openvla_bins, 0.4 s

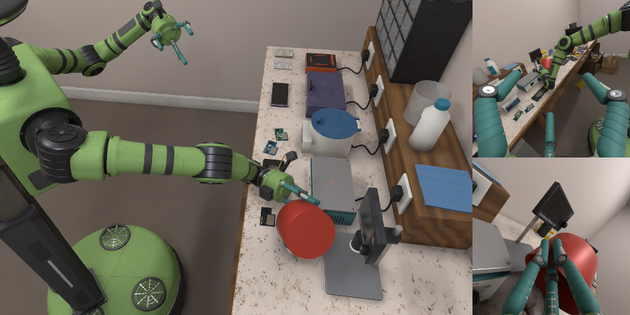R 199 119 896, 69 34 -64, -36 -61 -71, 10. L -169 -326 1040, 46 70 -54, -84 16 -51, 102. Camera 879, 0 -67 -74

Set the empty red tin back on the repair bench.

117 132 98 187 136 130 0 128 128 128 128 128 128 255
